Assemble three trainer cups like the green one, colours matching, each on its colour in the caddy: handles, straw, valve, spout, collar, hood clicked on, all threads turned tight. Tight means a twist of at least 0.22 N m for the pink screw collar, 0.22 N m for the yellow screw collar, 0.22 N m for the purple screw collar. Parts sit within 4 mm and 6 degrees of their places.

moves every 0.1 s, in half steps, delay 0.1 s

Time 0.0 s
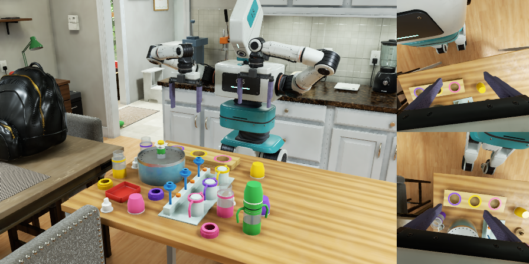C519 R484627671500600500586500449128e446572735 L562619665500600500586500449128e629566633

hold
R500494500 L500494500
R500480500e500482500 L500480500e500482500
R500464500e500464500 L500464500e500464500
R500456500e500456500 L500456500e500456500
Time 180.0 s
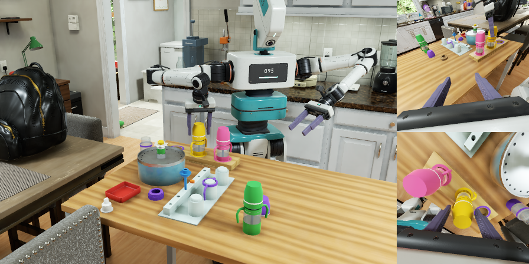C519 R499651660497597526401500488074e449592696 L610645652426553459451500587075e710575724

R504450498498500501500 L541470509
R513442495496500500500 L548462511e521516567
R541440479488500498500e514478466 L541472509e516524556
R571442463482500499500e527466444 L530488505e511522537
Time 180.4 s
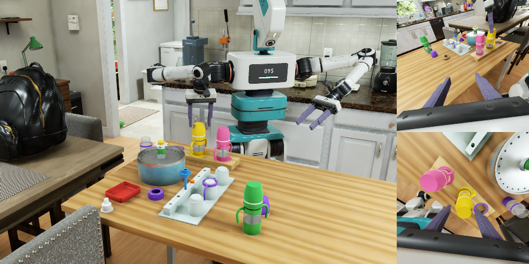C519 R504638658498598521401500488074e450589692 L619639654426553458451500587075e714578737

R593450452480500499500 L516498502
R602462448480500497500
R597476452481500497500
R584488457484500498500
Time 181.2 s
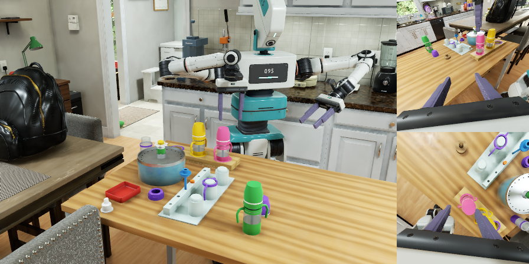C519 R534630642500600500401500488074e467579670 L621638654426553459451500587075e715579739

hold
hold
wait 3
L501500497
hold
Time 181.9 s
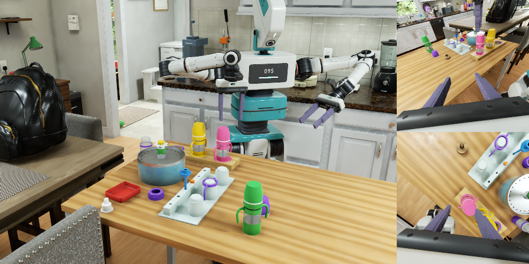C519 R534630642500600500401500488074e466579670 L621638654426553458451500587075e715579739

hold
hold
B498500495
B492500482
B483501465
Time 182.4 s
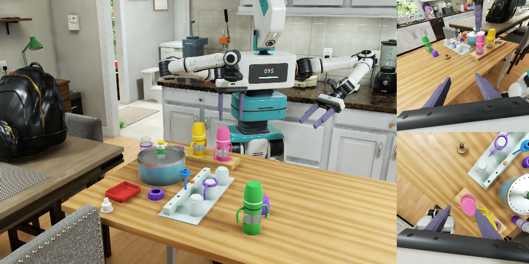C519 R534630643500600500401500489074e466579671 L621639654426553459452500588075e715580738

L497498503 B475501451
R497498503 L497498503 B470501442
R497500503 B470501440
B473502445
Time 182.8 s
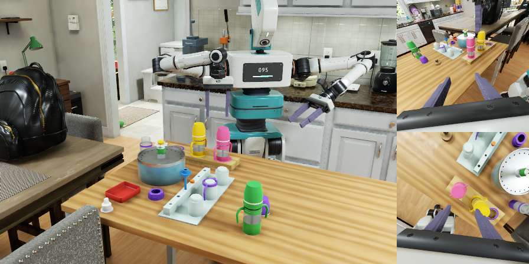C519 R515630663500600500400500505074e451579706 L603638660420553472467500594075e708579726

B479501457
R503500497 B487501473
B496500489
R502500495 L503502497 B500500494
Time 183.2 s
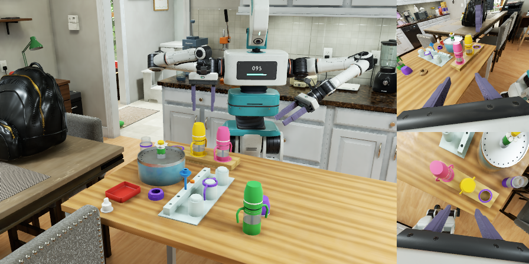C519 R504630679500600500401500516074e447579724 L592638665418553480477500597075e705579721

B501500487
B500500475
R499500503 B500500465
L498500501 B500500456
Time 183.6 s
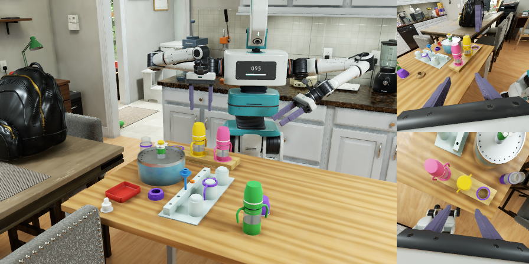C519 R500630682500600500402500522074e444579733 L586638664416553485483500599075e701580712

R498500501 L497500499 B500500449
B500500442
B500500436
B500500430
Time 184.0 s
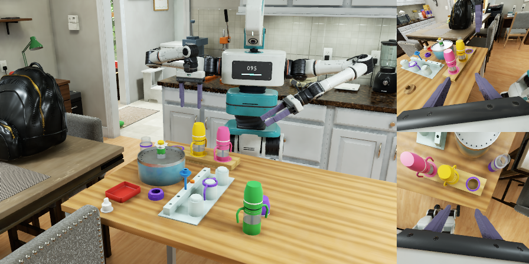C519 R488630694500600500406500535074e441579750 L571638664415553497497500600075e693579696

B500500426
B500500423
B500500422
B500500421
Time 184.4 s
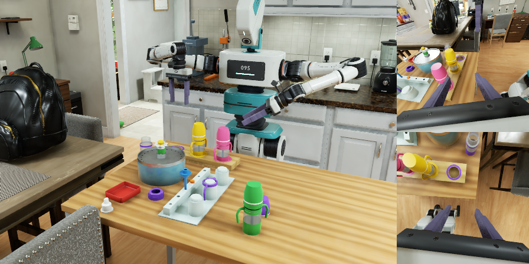C519 R472630719500600500419500558074e441579789 L545638668417553519523500597075e667579666

R501500502 B500500422
B500500424
R500500500 B500500427
B500500431
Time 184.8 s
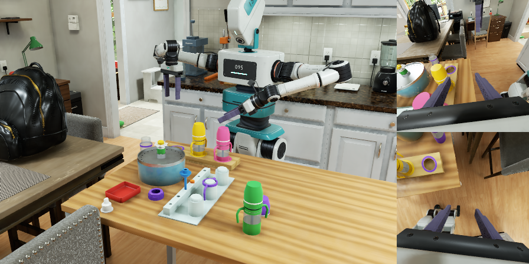C519 R464630745500600500435500576074e450579820 L522638679424553538545500589075e641579647

B500500436
B500500442
B500500449
B500500458
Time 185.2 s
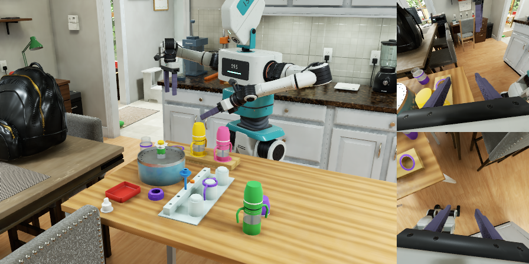C519 R461630765500600500449500586074e459579838 L507638689432553551560500580075e623579639

B500500466
R501500497 L502500499 B500500475
B500500485
R499500498 B501500494
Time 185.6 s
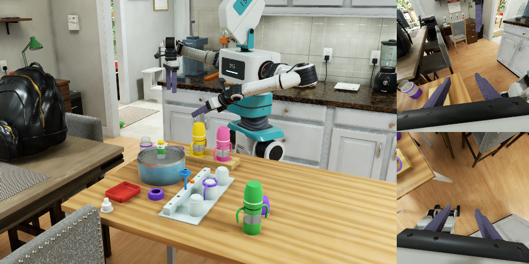C519 R462630777500600500459500591074e467579850 L499638697438553558568500573075e608579634

R499500498 L501500497 B510500495
B525500490
B539499485
B545499482
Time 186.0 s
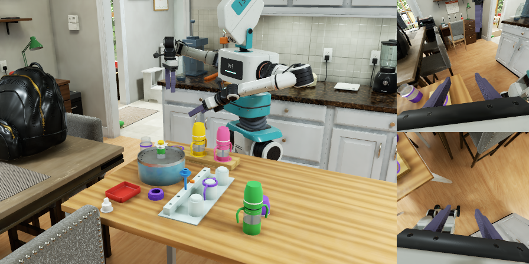C519 R456629777500600500461500592074e462579849 L491638696439553559570501571075e595580629

B542499483
B530500488
L503498503500500500500
L505498502 B501500499
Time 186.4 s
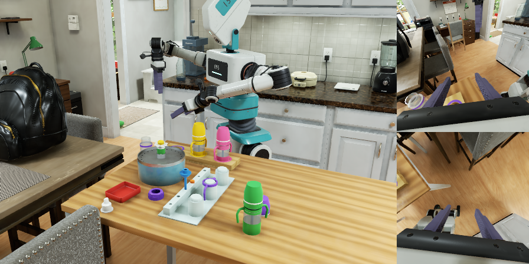C519 R441630774501600500465500594074e453579847 L473639692443553562574500568075e578579621

hold
B501500499
B503500499
B505500499
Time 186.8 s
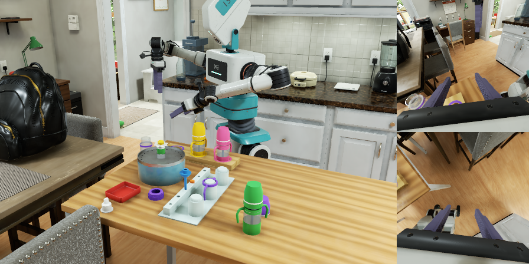C519 R442630775500600500466500594074e453579847 L474638692443553562574500568075e578580621

B505500498
B506500497
B507500497
B508500497
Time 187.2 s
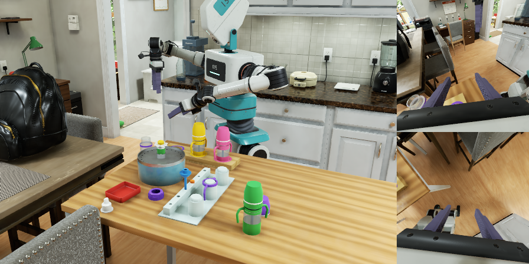C519 R441630774500600500466500594074e452579847 L472638692443553563574500567075e575580620

B508500497
B508500497
B509500497
B509500496
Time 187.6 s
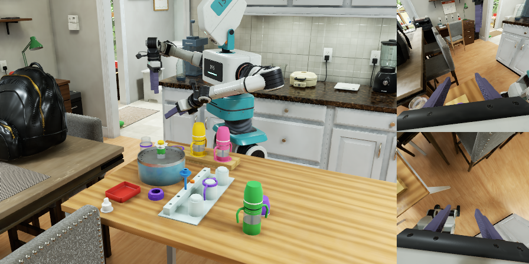C519 R438630774500600500467500594074e449579846 L468638691444553563575500567075e571580619

B510500496
B510500496
B510500496
B510500496
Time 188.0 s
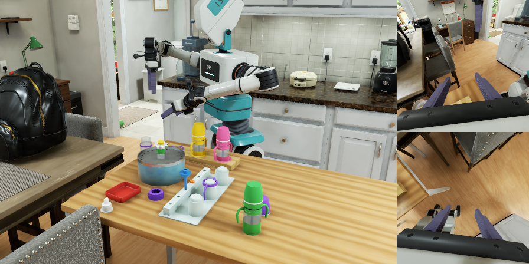C519 R433630773500600500468500595074e446579845 L462639690444553564575500566075e564580616

B511500496
B511500496
B510500496
B510500496
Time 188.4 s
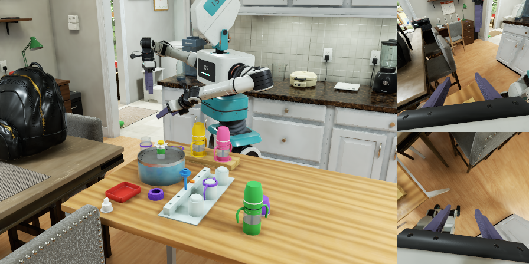C519 R429630773500600500469500595074e443579844 L457639689445553565576500565075e558580614

B510500496
B510500496
B509500496
B509500496
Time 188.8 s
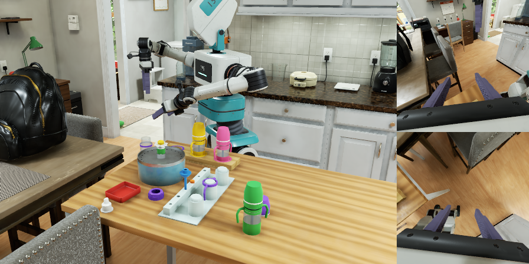C519 R426630772500600500471500596074e440579844 L453639688446553565577500564075e552580612

B508500496
B508500497
B507500498
B506500498
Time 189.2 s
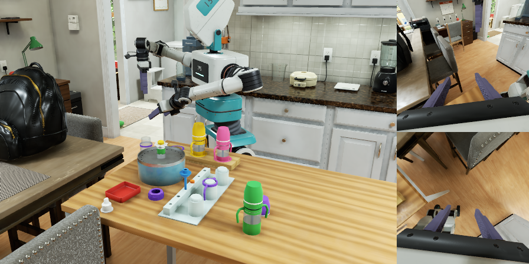C519 R422630772500600500472500596074e438579843 L449638688447553566578500563075e548580610

B505500497
B505500498
B504500499
B503500499
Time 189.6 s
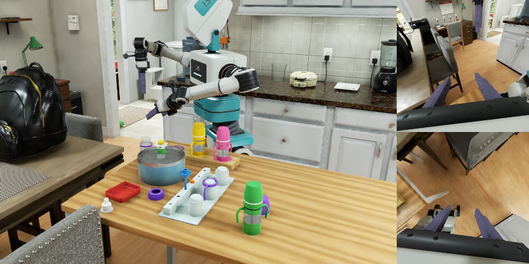C519 R421630772500600500472500596074e436579843 L446638688447553566578500562075e545580609

hold
B501500499
hold
hold
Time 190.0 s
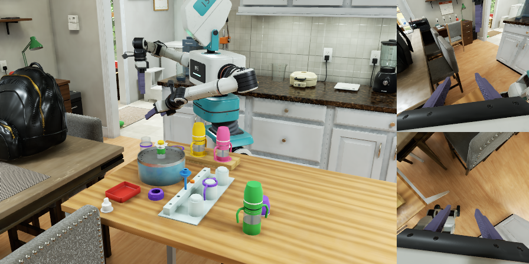C519 R420630772500600500473500596074e436579843 L445638688447553566578500562075e544580609

hold
hold
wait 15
L504492494497506497500
L512484482493512494500
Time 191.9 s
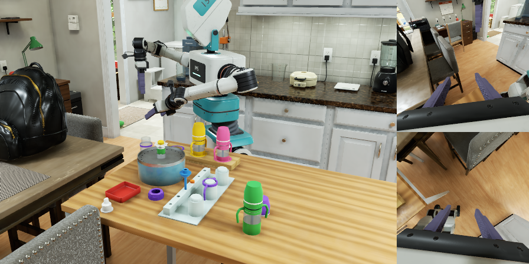C519 R420630772500600500473500596074e436579843 L446638687449554567579500561075e544579609

L530480451488522492500e527520498
L549480420484528492500e542530498
L560486398483530490500
L563490390481530490500
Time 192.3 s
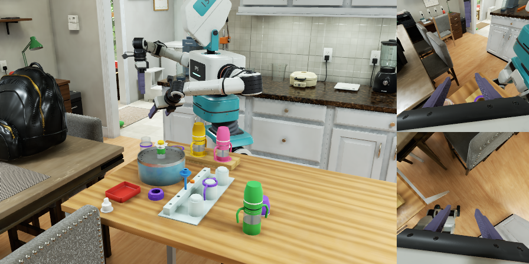C519 R420630772500600500472500596074e436580843 L454634674463563568588501548075e550583609

L565496388482528492500
L565500388482528492500
L564504386482528492500
L564508386483526494500
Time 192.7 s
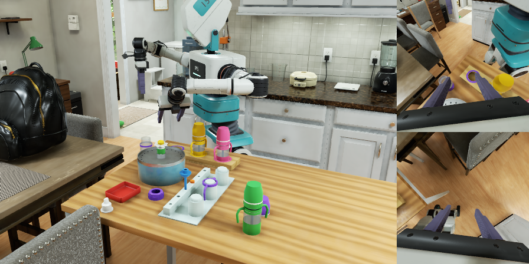C519 R420630772500600500473500596074e436579843 L468633650481573565596501528075e555585609

L564510386483526496500e503494501
L563512384481526497500e498490501
L561514385481526497500e494490500
L561518385481526497500
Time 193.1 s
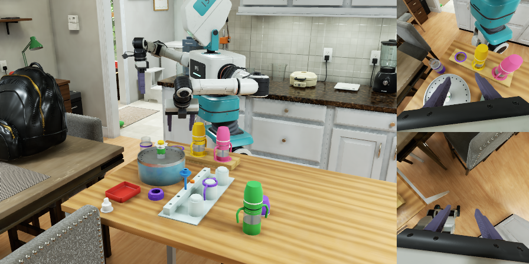C519 R420630772500600500472500596074e436579843 L483636621495582557600501507075e556584610

L560522383480526497500
L560526383480526499500
L559530384479528502500
L559536385479528502500
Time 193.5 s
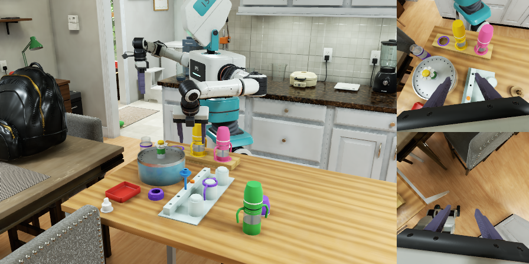C519 R420630772500600500473500596074e436579843 L496641596505589545599501487075e554584609

L556544389479528502500
L552554393477528503500e483500496
L543562409480528504500e488502498
L532566431483524505500e497514497
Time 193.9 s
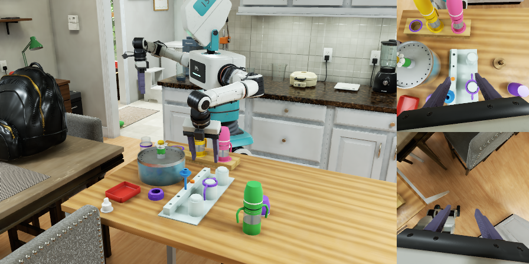C519 R420630772500600500473500596074e436579843 L506650576510594533595501470075e551584609

L518556460486518503500e506518498
L508538482490510502500
L501518493
hold
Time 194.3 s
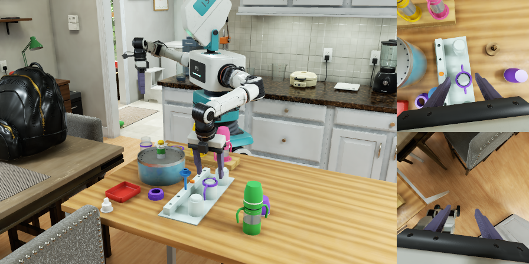C519 R420630772500600500472500596074e436579843 L510660568511596524591500459075e551587609

hold
hold
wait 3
L500516500500502500500
L500532500
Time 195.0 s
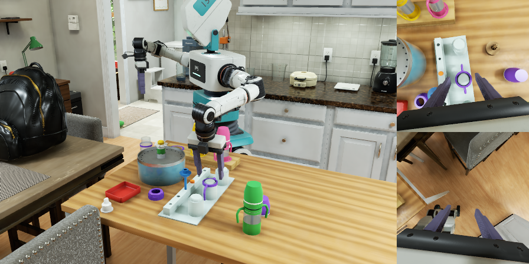C519 R420630772500600500473500596074e436579843 L510662568511597524591500459075e552588609

L500534500
L500524500
L500512500
L500504500
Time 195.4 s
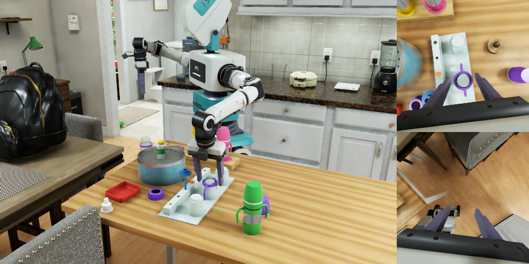C519 R420630772500600500473500596074e436579843 L510667568511597524591500458075e551589608

hold
L500500500500500500474
hold
hold
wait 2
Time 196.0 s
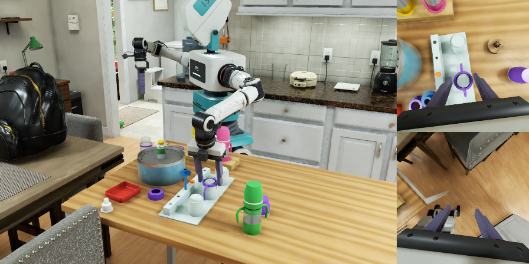C519 R420630772500600500473500596074e436579843 L510667568511597524591500458057e551589608

hold
hold
L499500498500500500490
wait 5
L501500502
hold
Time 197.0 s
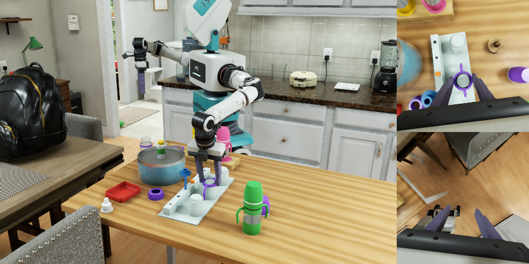C519 R420630772500600500473500596074e436579843 L510667568511597524591500458057e551589608

hold
hold
L500482500
L500460500
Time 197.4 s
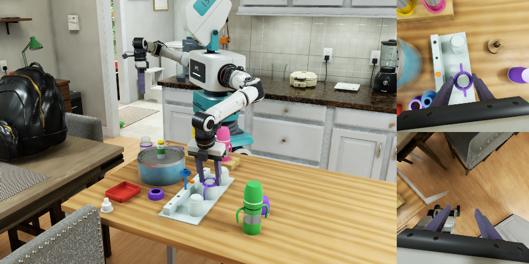C519 R420630772500600500473500596074e436579843 L510666568511597524591500458057e551589609

L496430506500496500500
L487408516500492500500
L472398531500488500500
L456400546501486497500
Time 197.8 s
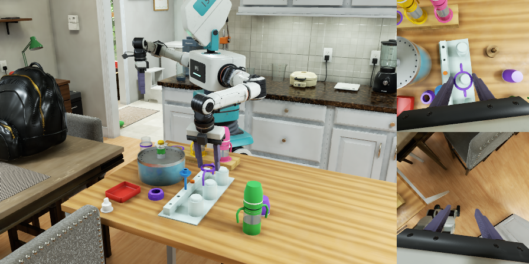C519 R420630772500600500473500596074e436579843 L508650571509597523593500462057e553586609

L442410560501484497500
L432424571502482499500
L426440579503482501500
L422452584503482501500
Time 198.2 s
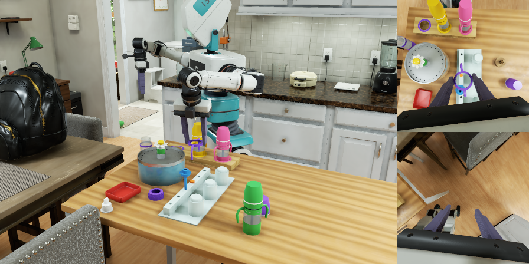C519 R420630772500600500473500596074e436579843 L494631584507597524597499475057e551582609

L419462587502480499500e469472504
L415472588502480499500e461468505
L413480589501480502500
L413490589501480502500
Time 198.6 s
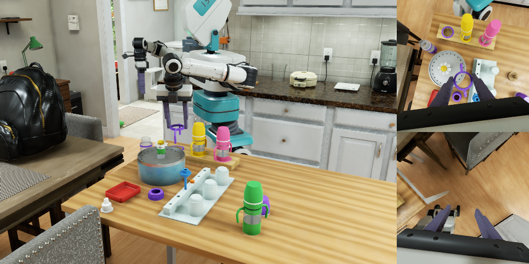C519 R420630772500600500473500596074e436579843 L474623606503597525600499491057e542575610

L413498589501480502500
L411508590501480502500
L413518589503480501500e445482514
L418528585503478501500e444484516
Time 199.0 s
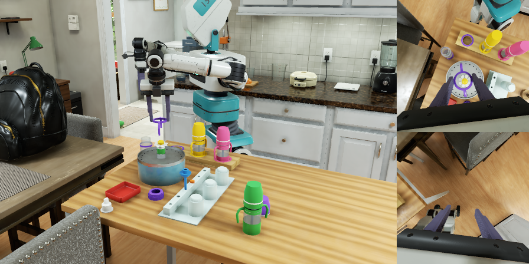C519 R420630772500600500473500596074e436579843 L457624624500597525600499504057e532572612

L430542572501478502500e453496512
L445552555501482502500e464506508
L467546531502488504500
L487534510501492502500
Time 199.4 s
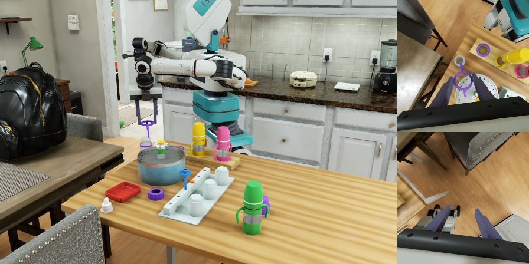C519 R420630772500600500472500596074e436579843 L443634639496597525598499519057e520571615

L496518502
L497506499
hold
hold
hold
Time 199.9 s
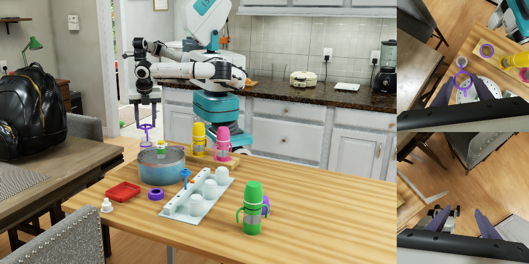C519 R420630772500600500473500596074e436579843 L442636639495597526598499520057e520572615

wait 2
L497500519499500503500
L492504540
L489510554
L488520561
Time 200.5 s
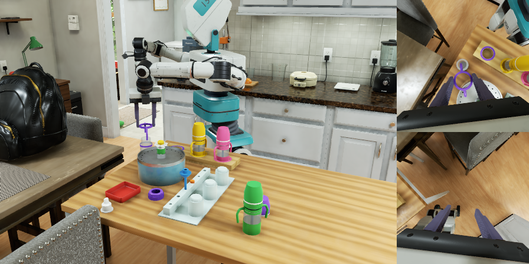C519 R420630772500600500473500596074e436579843 L441637646494597525598501520057e518571615

L489536558
L492550549e477506507
L495560530
L497562514
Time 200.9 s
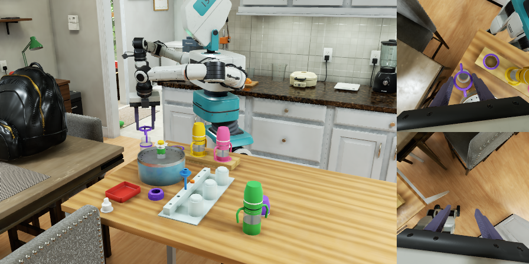C519 R420630772500600500473500596074e436579843 L439647657495597525598500520057e513573617

L500552504
L498540501
L500532500
L500528500
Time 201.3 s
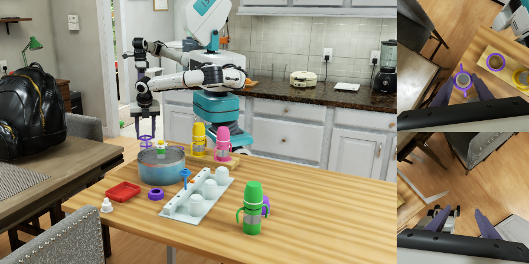C519 R420630772500600500472500596074e436579843 L439657658494597525598500520057e512576616

L500526500
L499522498
L500512500
hold
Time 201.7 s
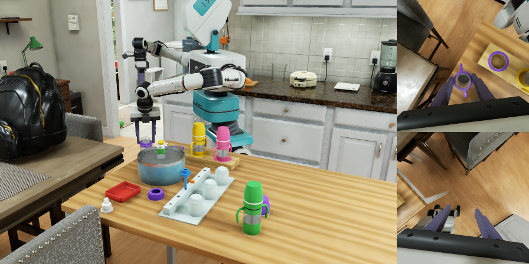C519 R420630772500600500472500596074e436579843 L438661657494597525598501520057e511579616

hold
L502502499
L502500499499500498515
hold
hold
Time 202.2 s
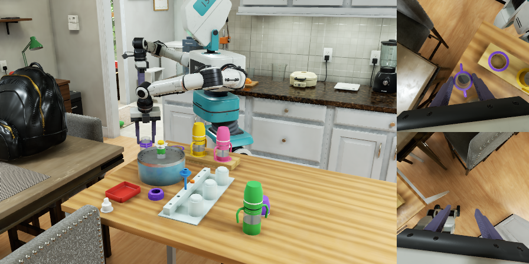C519 R420630772500600500473500596074e436579843 L439661657494597525598501520057e511579616

hold
hold
hold
L498484501
